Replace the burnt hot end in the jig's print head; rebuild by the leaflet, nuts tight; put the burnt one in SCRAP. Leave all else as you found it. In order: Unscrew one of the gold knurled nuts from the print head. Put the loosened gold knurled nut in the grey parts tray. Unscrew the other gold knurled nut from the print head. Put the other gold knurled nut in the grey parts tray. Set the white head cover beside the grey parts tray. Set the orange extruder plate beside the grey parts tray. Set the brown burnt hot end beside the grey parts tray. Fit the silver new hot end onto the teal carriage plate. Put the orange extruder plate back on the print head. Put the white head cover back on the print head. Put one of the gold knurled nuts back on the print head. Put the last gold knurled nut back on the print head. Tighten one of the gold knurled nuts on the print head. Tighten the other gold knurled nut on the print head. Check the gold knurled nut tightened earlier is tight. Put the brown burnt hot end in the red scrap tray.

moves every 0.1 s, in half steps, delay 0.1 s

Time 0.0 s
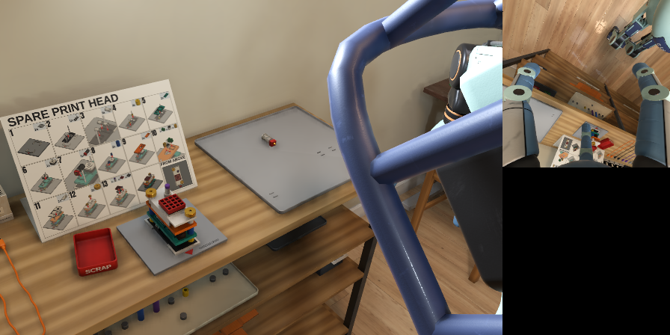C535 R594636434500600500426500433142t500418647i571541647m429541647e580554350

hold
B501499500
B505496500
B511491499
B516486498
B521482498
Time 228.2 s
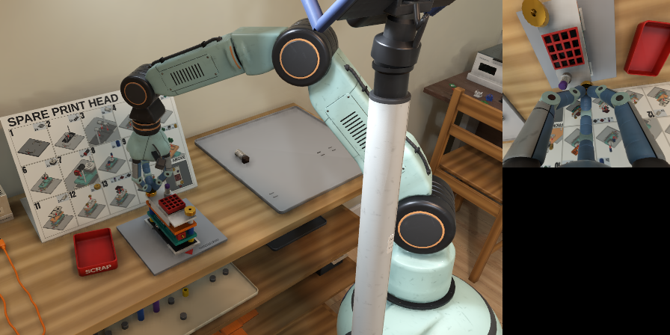C535 R449673477499600500400499495004t500490647i508505647m491505647e527578455

R500502500500392500500
R500500500500392500500
R500498500500390500500
R500500500500390500500
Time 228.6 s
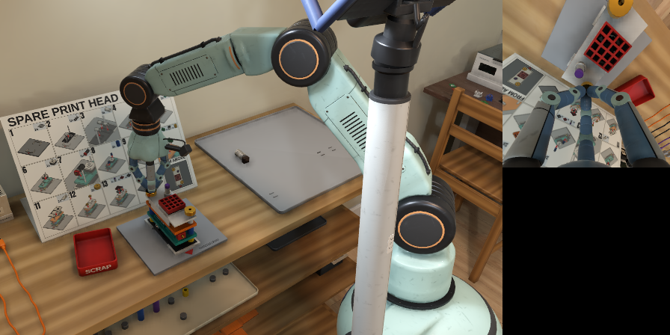C535 R449673477500600500436500423004t500490647i508505647m491505647e527578455

R500500500500392500500
R500502500500398500500
R500510500500436500500
R500518500500486500500
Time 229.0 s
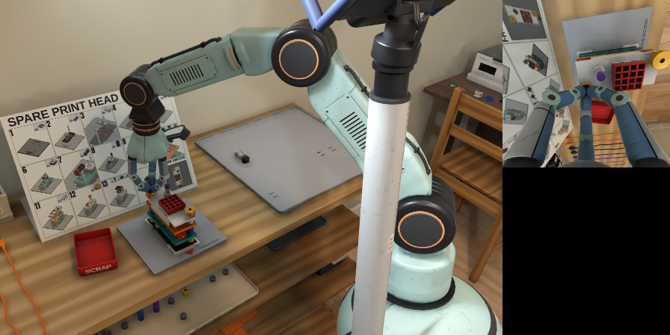C535 R449674477500600500508500400004t500490647i508505647m491505647e527578455

R500514500500544500500
R500514500500588500500i500499500
R500514500500610500500
R500514500499614499500m499500500
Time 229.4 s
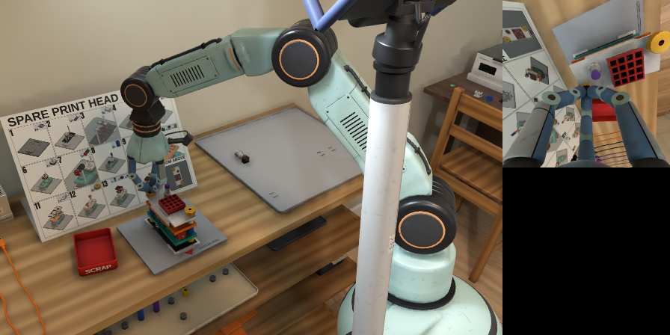C535 R449674477499600500468500405003t500491647i509505647m492505647e527578455

R500514500499612499500
R500514500500612500500
R500514500500614500500t500499500
R500514500499610499500
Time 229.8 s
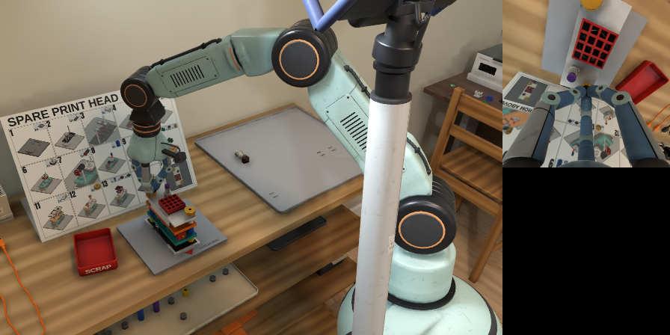C535 R449674477499600500408499460003t500491647i509505647m492505647e527578455

R499514501499612499500
R500514503500612500500
R501514501501614499500
R501514501501612499500
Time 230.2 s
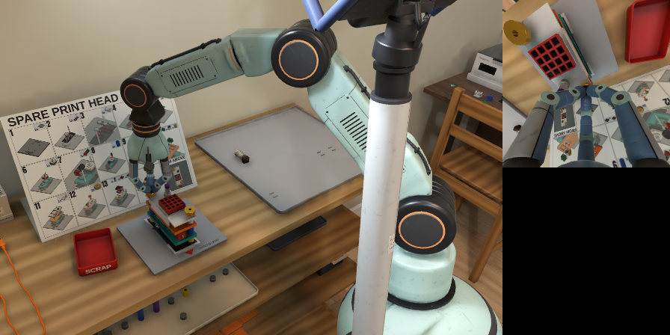C535 R449674477499600500408500540004t500490646i509504646m492505646e526578455

R501514501500614500500
R501512501500614500500i498501501
R501512501500614500500i498502501
R501512501500604497500
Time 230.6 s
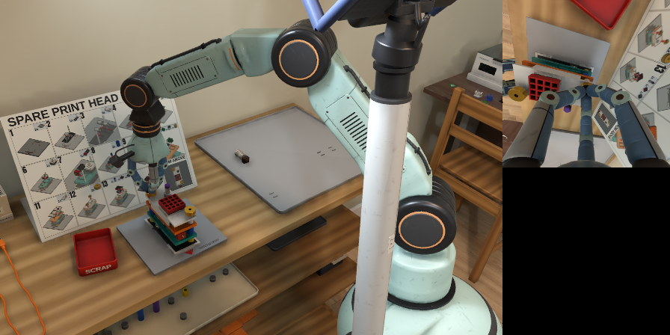C535 R449674477499600500469500595003t500490646i509503646m492505646e527578455

R501504501500566497500
R501496501500516500500t500500501i498503500
R503494500500460500500i498504500
R503496500500414500500i500501500
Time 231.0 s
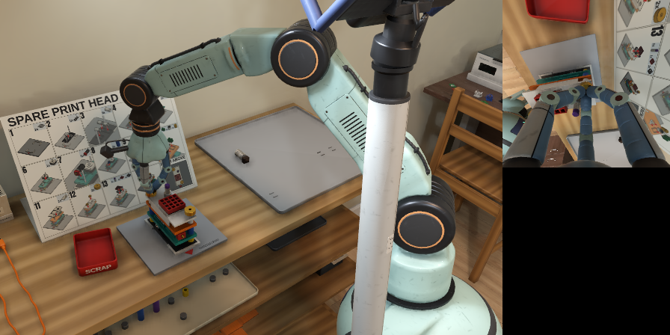C535 R449674477499600500501500600003t500490647i507505647m491505646e527578455

R500498500500394500500i501499500
R499500501500392500500t500500499
R500500500500390500500i501499500
R500500500501390499500
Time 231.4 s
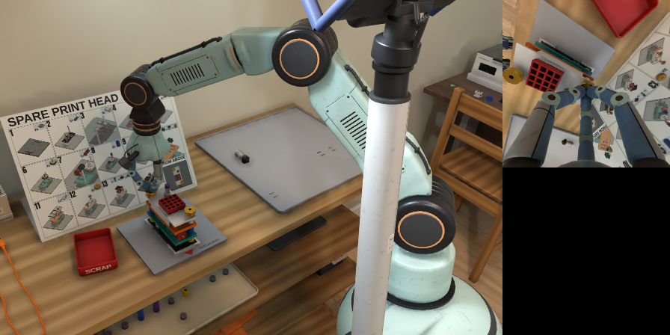C535 R449673477499600500430500572003t500490647i508505647m491505647e527578455

R500500500501388499500
R500502500499392499500
R500500500499390499500
R500500500500390500500
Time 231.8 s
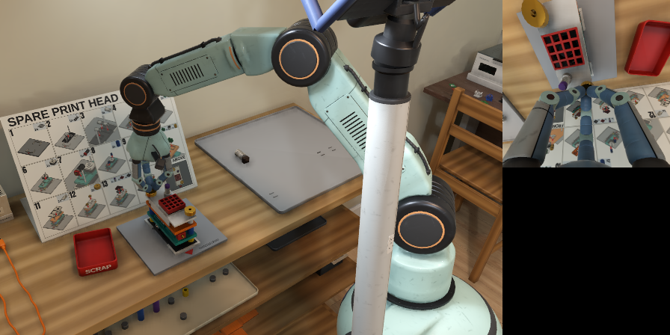C535 R449673477500600500400500496004t500490646i508505647m491505647e527578455

R500500500500388500500
R500500500500392500500
R500500500500390500500
R500500500500388500500
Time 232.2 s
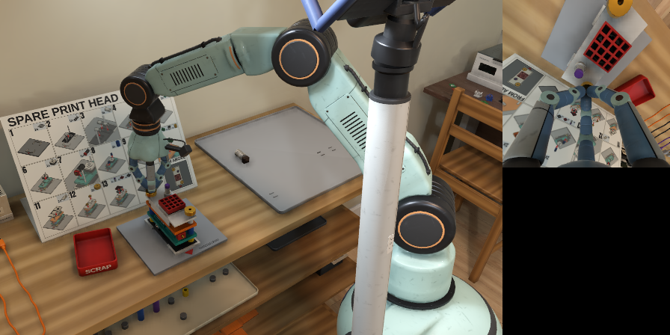C535 R449673477500600500436500423004t500490646i508505647m491505647e527578455

R500500500500390500500
R500502500500398500500
R500510500500436500500
R500518500500486500500
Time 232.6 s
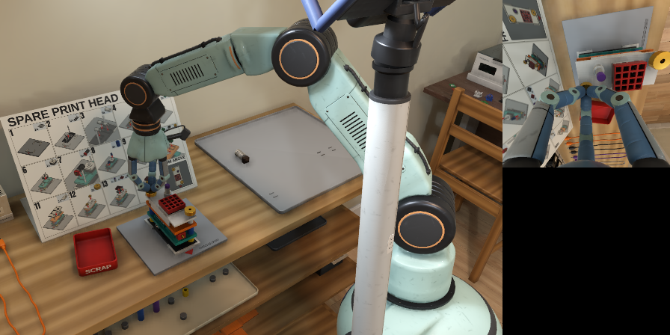C535 R449674478500600500508500400004t500490646i508505647m491505647e527578455

R500514500500542500500
R500514500501588499500
R500514500500608497500t500500501
R500514500499612499500i501501501m500500501
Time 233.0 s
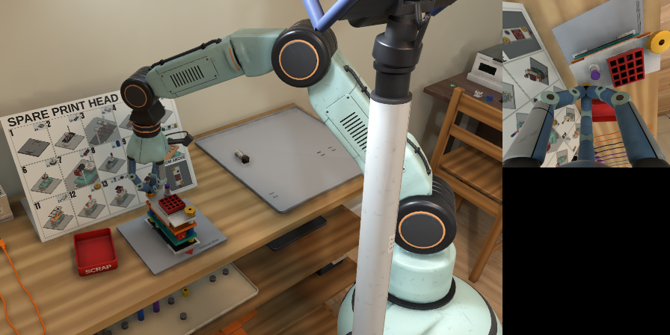C535 R449674477500600500469500405003t500490646i508504646m492505646e526578455

R500514500500614500500
R500514500500614500500
R500514500500612500500m499499501
R499514501500612500500m498499501
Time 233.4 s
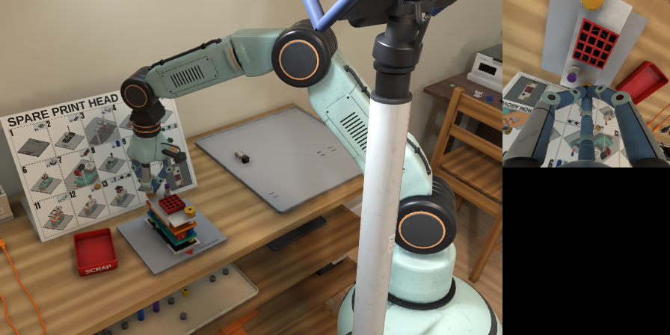C535 R449674477499600500408500460003t500491646i509504646m493506646e526578455

R499514501499612499500
R499514501499614499500t500499501i500502501m497498501
R499514501500614500500t500498501
R500514503500610500500
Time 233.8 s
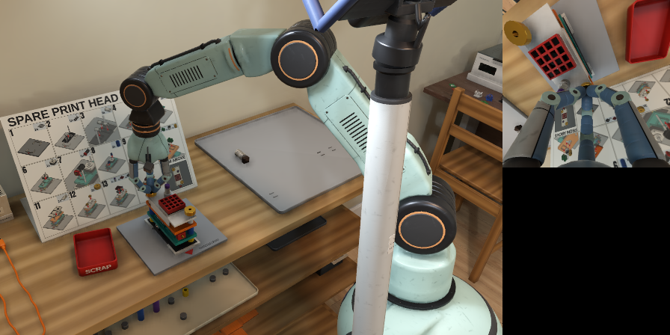C535 R449674477500600500409500541002t500491646i509504646m493505646e526578455

R500514503500612500500m496499501
R500514503501614499500i500503501
R501514501501614499500m496499501
R501514501500606500500i500504501
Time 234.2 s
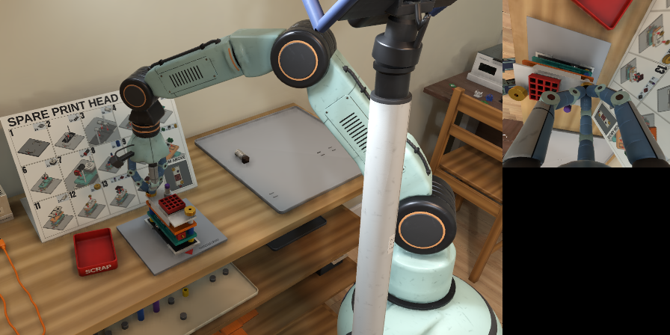C535 R449674477500600500469500595003t500490646i509503646m492504646e526578455

R501512501500568500500
hold
R501512501501506499500i500504501
Ri500504501m497500501
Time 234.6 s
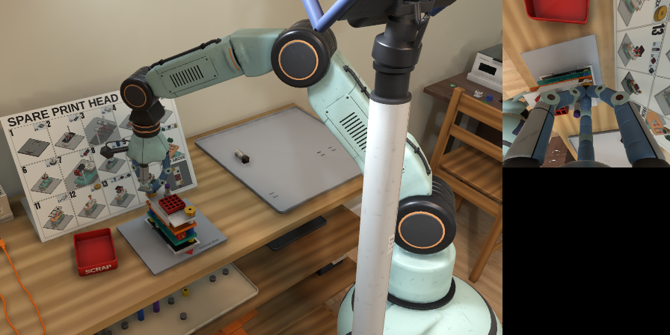C535 R449674477499600500508501600003t500490646i508504646m492504646e526578455

Ri500504501
hold
R503504503m497501502
R503496503501494499500
R501494501500454500500t500498501i501502501
R500496500500412500500t500499500i501499500m499501500
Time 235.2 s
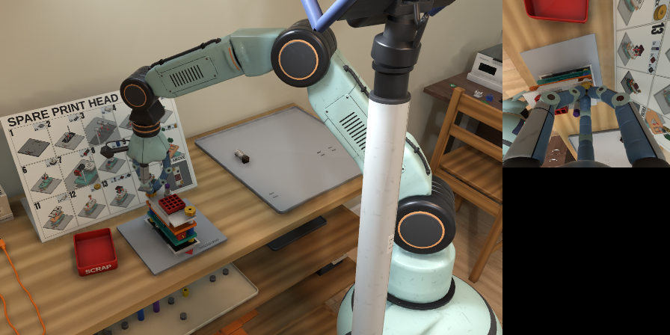C535 R449674477500600500506500600005t500490647i508507647m490504647e527578455

R500498500500396500500t500501500i500497500m502500499
R500500500499392499500i500497499
R500500500500390500500t500501499m502500499
R500500500500390500500
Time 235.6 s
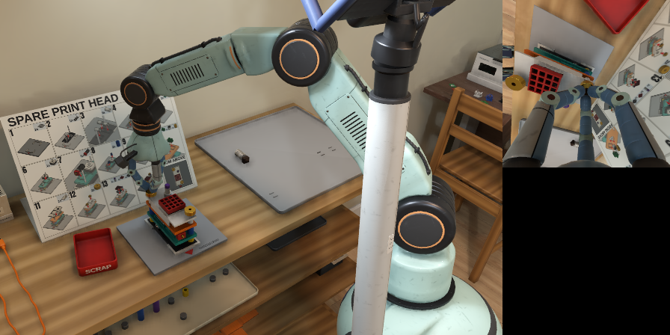C535 R449673477500600500438500578005t500490647i509506647m490505647e527578455

R500500500500390500500
R500502500500390500500
R500500500500390500500
R500500500501388499500
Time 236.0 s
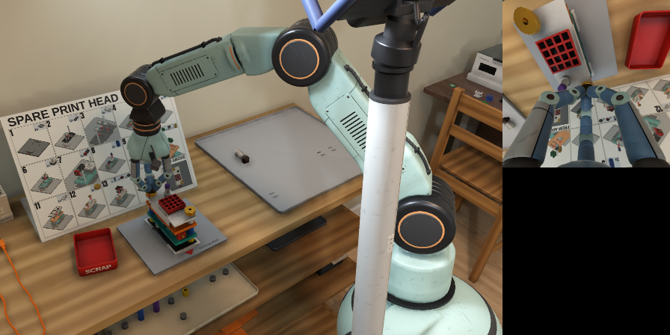C535 R449673477500600500400500507004t500490646i508505646m491505647e527578455

R500500500501390499500
R499500499500390500500
R500500500499390499500
R500500500499390499500
